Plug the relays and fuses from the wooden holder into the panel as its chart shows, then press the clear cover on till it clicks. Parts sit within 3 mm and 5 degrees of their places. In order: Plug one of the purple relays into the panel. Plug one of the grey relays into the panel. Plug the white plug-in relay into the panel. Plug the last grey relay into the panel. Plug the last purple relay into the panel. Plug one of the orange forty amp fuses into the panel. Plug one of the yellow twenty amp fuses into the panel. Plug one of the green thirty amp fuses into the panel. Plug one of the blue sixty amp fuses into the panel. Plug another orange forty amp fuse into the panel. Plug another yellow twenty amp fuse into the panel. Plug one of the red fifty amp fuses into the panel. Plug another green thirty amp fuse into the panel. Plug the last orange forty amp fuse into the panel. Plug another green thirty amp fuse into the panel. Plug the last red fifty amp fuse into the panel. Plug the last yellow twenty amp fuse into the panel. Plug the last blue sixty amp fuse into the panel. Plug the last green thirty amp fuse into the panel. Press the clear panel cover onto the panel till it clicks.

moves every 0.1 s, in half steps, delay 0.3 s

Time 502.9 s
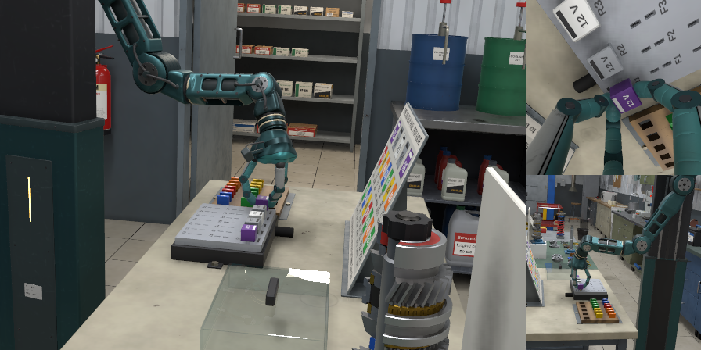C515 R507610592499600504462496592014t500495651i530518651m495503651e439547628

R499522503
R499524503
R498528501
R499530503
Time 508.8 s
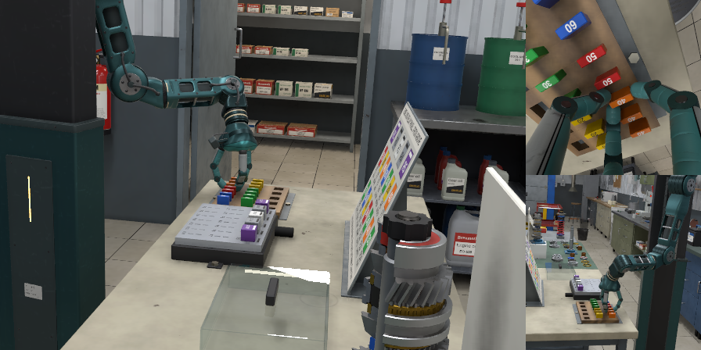C515 R486618655500600500462500593022t500487653i528516653m489507654e418555648

R501456497t500518490
R501444485
R499438466
R498448437t500519490i479488490m524486483
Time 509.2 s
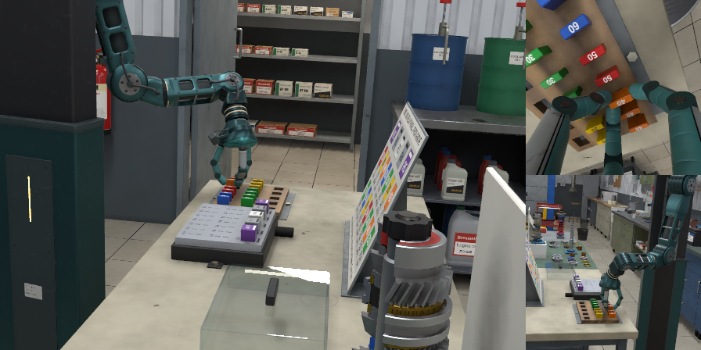C515 R486615655500600500462500593018t500489652i526515652m490506653e417555648

R499466410t500521488i477487488m526484480
R498484395t500523486i474485486m529483478
R499494391t500524485i473485485m530482476
R501498390m530482476
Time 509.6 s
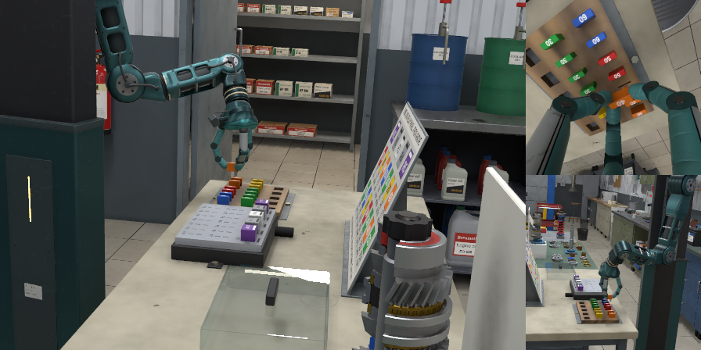C515 R486603648500600500462500593018t500489652i526515652m490506653e416556646

R499500391
R499500391
R499500391
R499500391
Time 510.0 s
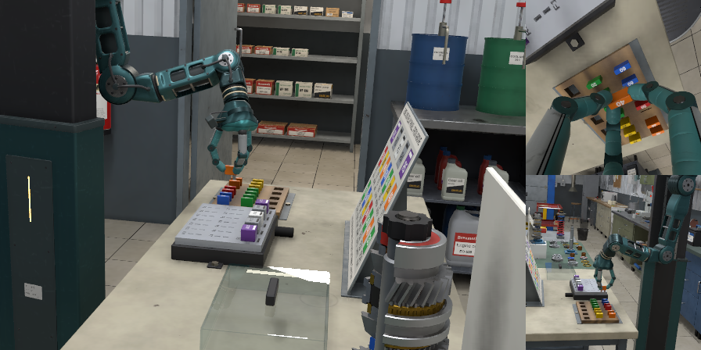C515 R486601624500600500462500593017t500489652i525514651m490506653e415556642

R499500391
R499500391i474485486m529481476
R499500392m529481476
R499498392m529481476
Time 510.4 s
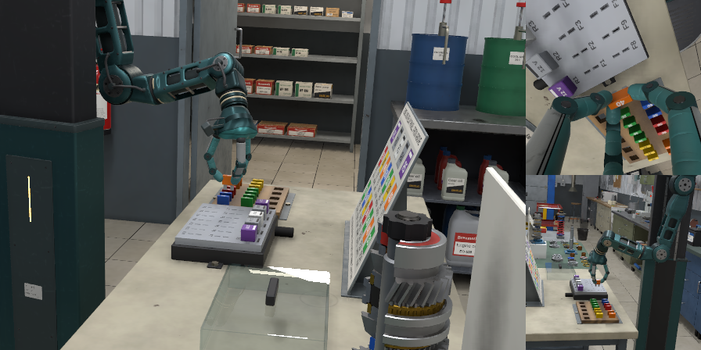C515 R485601601500600500462499593017t500489652i525514651m490506653e417556637

R499498392m529481476
R500500394m529481476
R500500401t499524486m529481476
R498504414t499524486m529481476
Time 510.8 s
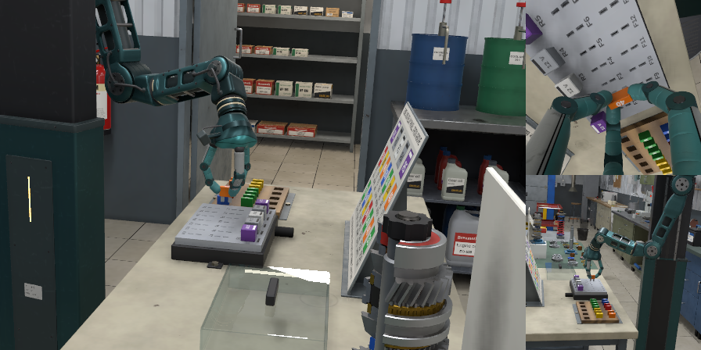C515 R485601577500600500462499593017t500489652i525514651m490506653e423553628

R499512429t499524486m529481476
R499524454t499523485m529481476
R499530473t499523485m529481476
R499526490t499524485m529481476
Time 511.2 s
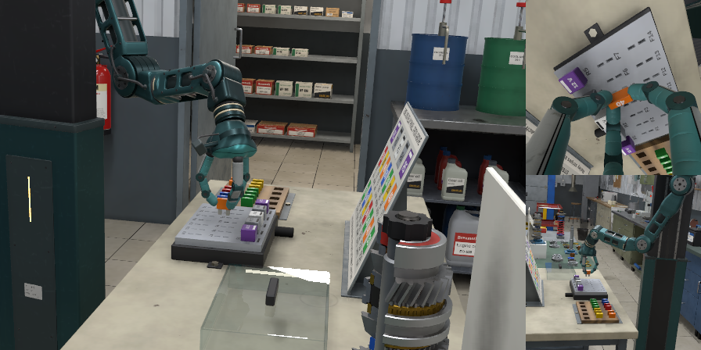C515 R485601556500600500462499593017t500489652i525514651m490506653e430548616

R499516498t499518490i480489491m523484483
R501510502t499517491i482490492m522484484
R501504502t499517491m522484484
Rt499517490m522484484
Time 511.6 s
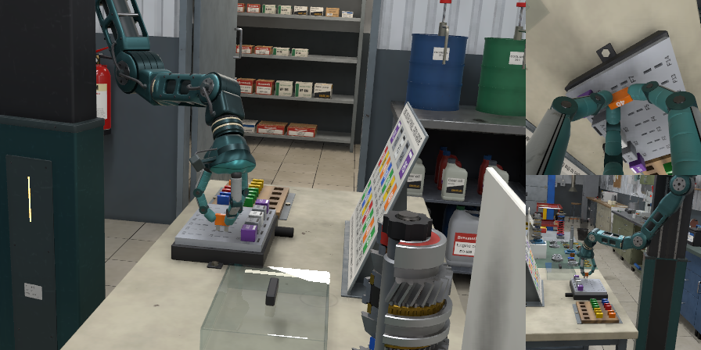C515 R485607549500600500462500593017t500490652i525514651m490506653e432545611

Rt499517490m522484484
Rt499517490i482490492m521484484
R498502501499500496500t499517490m521484484
R496506501500498494500t499517491m521484484
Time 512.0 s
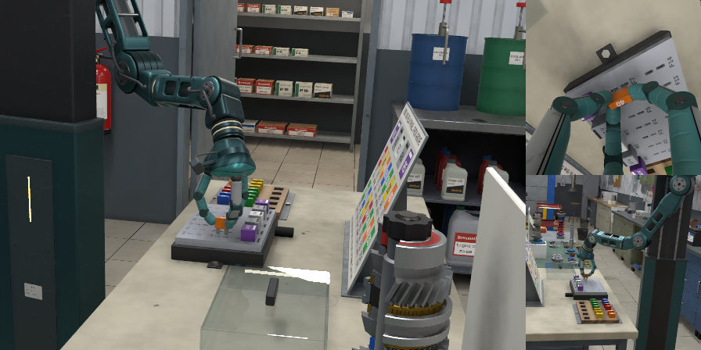C515 R485608549500600500462500593018t500489652i525514651m490506653e431546612

R496508501t499517491m521484484
R499510498t499517491i482490492m521483484
R500512500499500498500t499518490i482490492m521483484
R500512500t499518490i482490492m521483484
